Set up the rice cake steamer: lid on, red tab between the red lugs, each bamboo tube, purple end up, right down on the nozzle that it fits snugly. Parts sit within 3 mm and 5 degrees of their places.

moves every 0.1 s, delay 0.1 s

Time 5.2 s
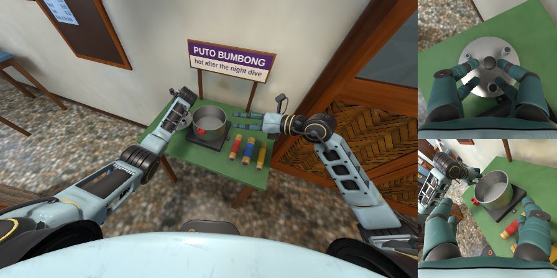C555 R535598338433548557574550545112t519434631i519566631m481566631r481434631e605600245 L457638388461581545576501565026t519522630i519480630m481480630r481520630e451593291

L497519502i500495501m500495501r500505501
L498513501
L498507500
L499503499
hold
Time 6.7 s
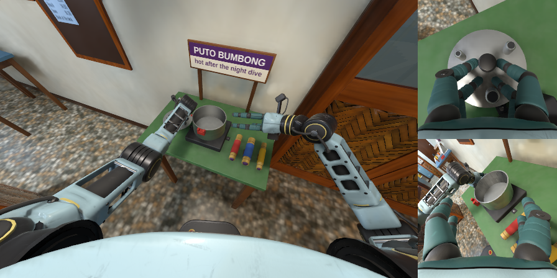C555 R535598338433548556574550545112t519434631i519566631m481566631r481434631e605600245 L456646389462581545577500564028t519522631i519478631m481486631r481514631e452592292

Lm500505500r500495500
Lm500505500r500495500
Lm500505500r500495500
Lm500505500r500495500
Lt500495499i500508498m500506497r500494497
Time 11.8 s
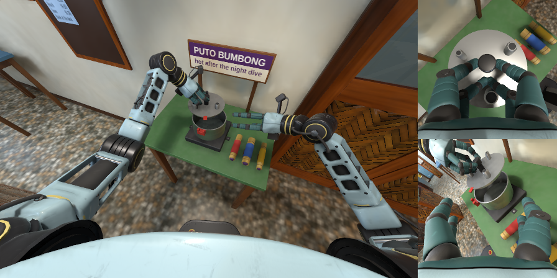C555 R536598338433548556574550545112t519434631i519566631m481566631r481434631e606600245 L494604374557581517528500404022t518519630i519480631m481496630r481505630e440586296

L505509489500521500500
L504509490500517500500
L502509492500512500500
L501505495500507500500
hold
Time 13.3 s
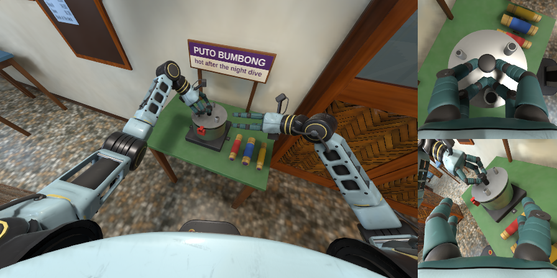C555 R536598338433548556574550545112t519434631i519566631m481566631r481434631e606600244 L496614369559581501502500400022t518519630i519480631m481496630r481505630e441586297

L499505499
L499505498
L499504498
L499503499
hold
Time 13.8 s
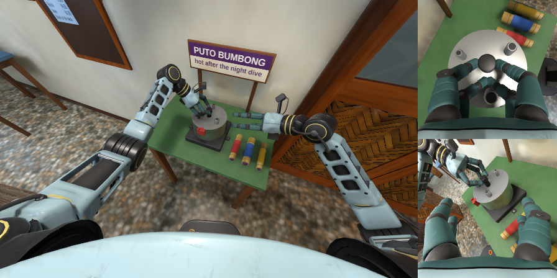C555 R536598338433548556574550545112t519434631i519566631m481566631r481434631e606600244 L496616369559581501502500400022t518519630i519480631m481496630r481505630e442587296

hold
hold
R502506498499503498500t500506500i500494500m500494500r500506500 L500501499t501480492i499533482m500527481r500472481
R505513497497506496500t500512500i500488500m500488500r500512500 Lt500493498i500512496m500510495r500490495
R507516495495510493500t500512500r500512500 Lt500501500i500499500m500499500r500501500
R508516495494513491500t500511500i500489500m500489500r500511500e497503498 Lt500503500i500497500m500497500r500503500
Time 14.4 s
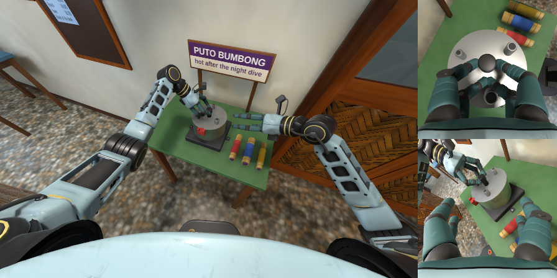C555 R537600338437551558577548541100t519442631i519558632m481558632r481441632e606600243 L496617370559581501502500400024t518519630i519480631m481495630r481506630e442586297

R509515495493516489500t500511500i500489500m500489500r500511500e495505502 Lt500505500i500495500m500495500r500505500
R509515495493517488500t500511500i500489500m500489500r500511500e493505505 L499499498t500511500i500491499m500482500r500518500
R509517495493517488500t500511500i500489500m500489500r500511500 L494491498500499498500t500510501i500492500m500482501
R509519495492517488500t500511500i500489500m500489500r500511500 L488483497500498495500t500505501i500497500r500514501
R508521495492517488500t500510500i500489500m500489500r500511500 L476477495501497491500t500512500i500488500m500481500r500519500
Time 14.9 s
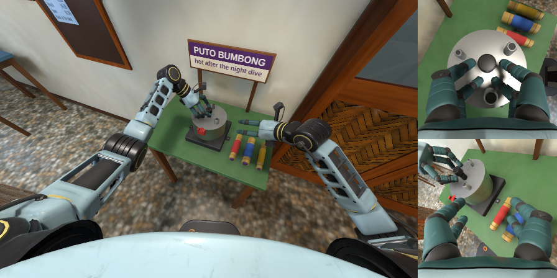C555 R542608336462566564591537516069t519459631i519543632m481543632r481457631e603602244 L495615369560580502502500400044t518530631i519471631m481479631r481521631e440587296

R508524495492517488500t500504500i500496500m500496500r500504500 L465475493501497489500t500522500i500477500m500473500r500527500
R508527496493517488500t500503500i500496500m500496500r500505500 L455475492501496487500t500533500i500467500m500464500r500536500
R507529496493517488500t500503499i500497499m500497499r500503499 L449475491501496487500t500524501i500471500m500471501r500529501
R506531496492516487500t500508498i500488498m500488498r500511498e496497519 L447477491501496487500t500514499m500479499r500522499
R505532496492516488500t500503499i500496499m500496499r500505499e509481532 L447478491501496487500t500505499m500489499r500511499
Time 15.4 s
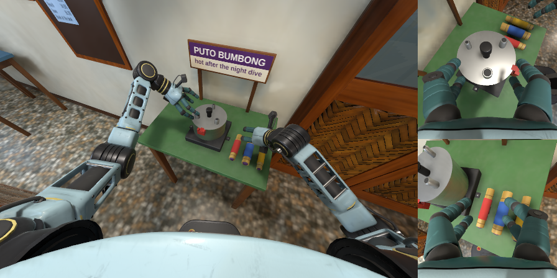C555 R546621335492578562597521487052t519467631i519535631m481535631r481466631e599605248 L478604367573568507509501400108t518563632i519439632m481442632r481558632e429593290

R505531497492516488500t500498500i500500501m500500501r500499500e514472539 L450480491501497488500e473503489
R506529498493515489500t500496501i500504501m500504501r500496501e508474538 L455481492500497489500
R505524498495512492500e501482528 L464484493500498493500
R504519498496508494500i500501500m500501500e498490519 L474487494500499496500
R502511498e498495510 L486491496
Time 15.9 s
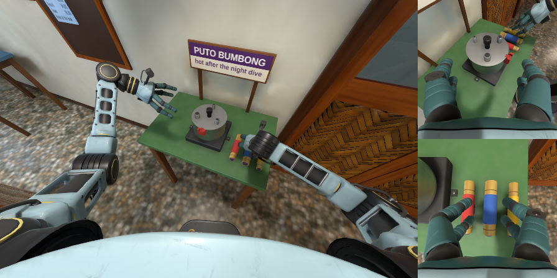C555 R549634334518583553594502465050t519467631i519533631m481533631r481467631e602596262 L459596364582556512514501401112t518566631i519434631m481434631r481566631e419594286

L495496498500500499500
R500501499
hold
L500499499
R500501499
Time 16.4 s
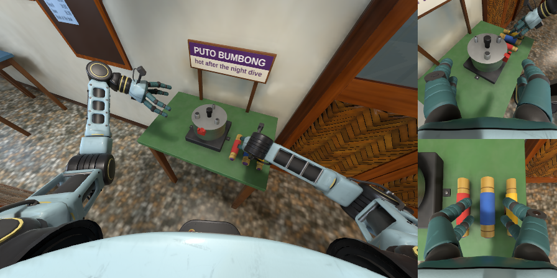C555 R549636334520583551593500463050t519467631i519533631m481533631r481467631e602595263 L457595363583555512514500401112t518566631i519434631m481434631r481566631e419594286

R501508502500501500500
R503517505e500498504
R504522508e500496505
R504523508e501495505
R503520507e500497504
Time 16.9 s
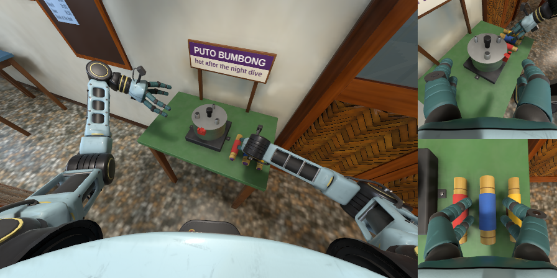C555 R550643336521583551592500462050t519467631i519533631m481533631r481467631e601594265 L457594363583555512514501401112t518566631i519434631m481434631r481566631e419594286

R503516505e500498504
R502512504e500499503
R502509502e500499502
R501505501
hold
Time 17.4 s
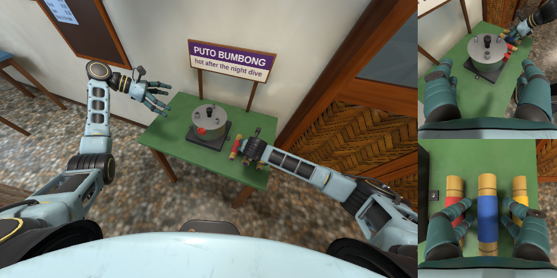C555 R551649338521583551593500462050t519467631i519533631m481533631r481467631e601594266 L457594363583555512514500401112t518566631i519434631m481434631r481566631e419594286

hold
Rt500505500i500495500m500495500r500505500
hold
Rt500505500i500495500m500495500r500505500
Rt500505500i500494500m500494500r500505500
Rt500502500i500498500m500498500r500502500
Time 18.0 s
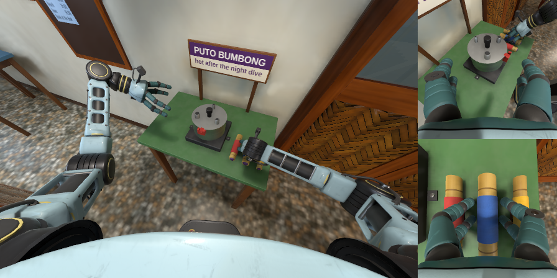C555 R551649339521583551593500462041t519472631i519529631m481529631r481471631e601594266 L457594363583555512514500401112t518566631i519434631m481434631r481566631e419594286

Rt500507498i500488497m500488497r500512497
Rt500514495i500477492m500477492r500523492
Rt500518494i500472489m500471489r500529489
Rt500511496i500483493m500476491r500524491
Rt500491504i500512504m500500501r500502501
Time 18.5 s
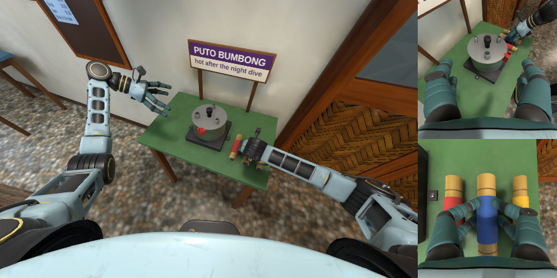C555 R551649339521583551593500462012t519485627i519513627m481524631r481475631e601594266 L457594363583555512514500401112t518566631i519434631m481434631r481566631e419594286

R500500499t500488505i500516505
R500497499t500487504i500518505
R500491499t500496501i500508502m500498500r500504500
R500485499t500501500i500501500m500497499r500504499
R500481499i500497499m500496499r500504499
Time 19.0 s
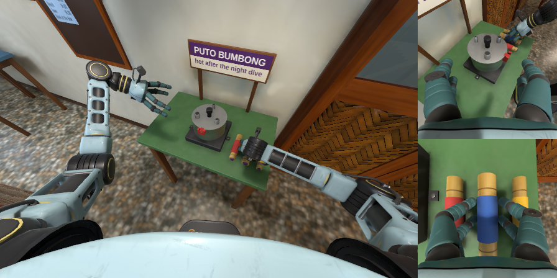C555 R551647338521583551593500462037t519474631i519527632m481527632r481474632e602593266 L457594363583555512514500401112t518566631i519434631m481434631r481566631e419594286

R500479499m500495499r500504499
R500480500m500495499r500505499
R500486500
Rm500494498
Rr500505498
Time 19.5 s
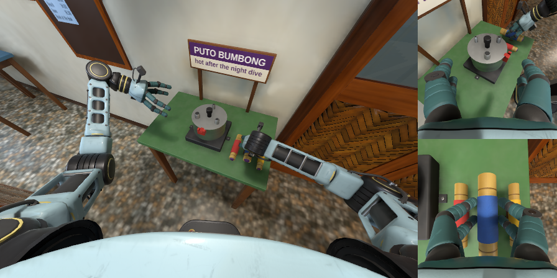C555 R551639339521583551593500462033t519476632i519525631m481527632r481474632e603591267 L457594363583555512514500401112t518566631i519434631m481434631r481566631e419594286

Rm500493498r500506498
hold
R500497499
R499487499500500501500m500493498r500507498
R498474501499501502500m500492498
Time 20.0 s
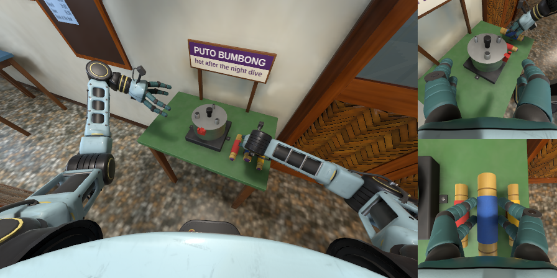C555 R551639339521583551593500462033t519476632i519525631m481526631r481474631e603591267 L457594363583555512514500401112t518566631i519434631m481434631r481566631e419594286

R496458504497503505500
R492449509494506508500r500508498
R488447513492508512500m500491498
R485451516490510515500e486481529
R482455517490511516500r500509498e484480529
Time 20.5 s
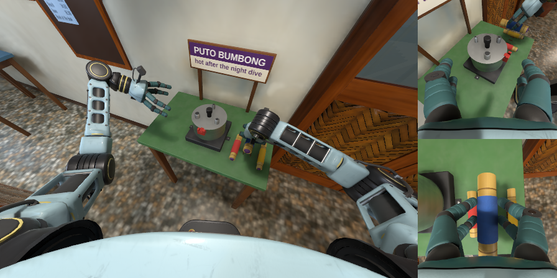C555 R548620342514589543589508455033t519476632i519525631m481526631r481474631e600585275 L456594363583555512514501401112t518566631i519434631m481434631r481566631e419594286

R479459518490511516500e478483529
R477463519489511517500m500490498
R475467521489511517500r500510498
R473471521490511517500
R472474521490511516500m500490498
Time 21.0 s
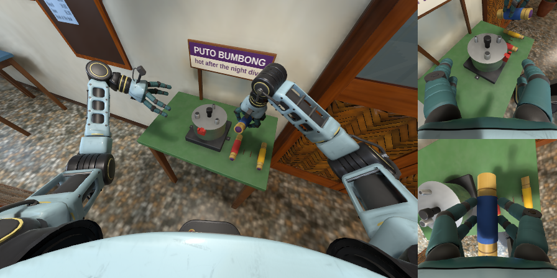C555 R537604351497596526576519438033t519476632i519525631m481525631r481474631e588579287 L457594363582555512514501401112t518566631i519434631m481434631r481566631e419594286

R471477520490511516500m500489498
R471479519490511516500r500511498
R471482518491511517500
R471484517491511517500
R471487516491511517500m500488497
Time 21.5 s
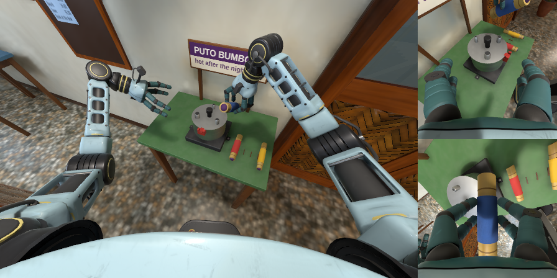C555 R524594359475596512559525423033t519476632i519525631m481526632r481475631e575572295 L457594363582555512514501401112t518566631i519434631m481434631r481566631e419594286

R471489515491511516500
R472492513491511516500r500512497
R472494511490511516500m500487497
R474495509490512517500
R475497507490512517500 L501499498
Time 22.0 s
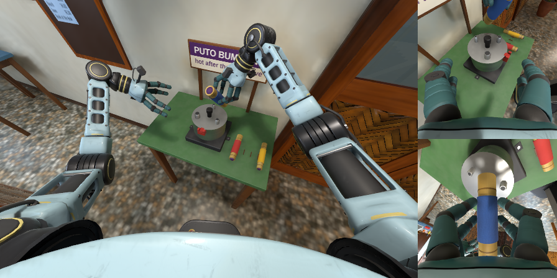C555 R510590366453588502539523411033t519476632i519525631m481525632r481475631e564567298 L457594363583555512514501401112t518566631i519434631m481434631r481566631e419594286

R477499505491512517500
R478501503491512517500m500487496r500513496
R480503502490511516500m500486496
R481505501490511516500
R483507499490511517500
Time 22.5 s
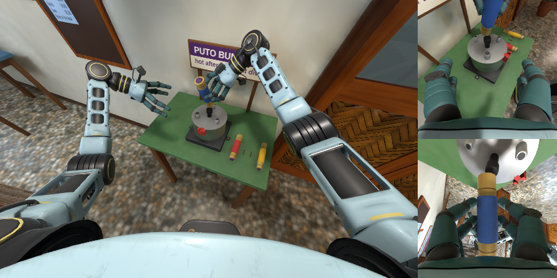C555 R499590368433574499517515403033t519476632i519525631m481525632r481475631e559569297 L457594363583555512514500401112t518566631i519434631m481434631r481566631e419594286

R484509498490511517500r500514497
R487511497491511515500
R489513497492509513500m500485495r500514496e494522491
R491514497494507510500e494518492
R493514497496504507500
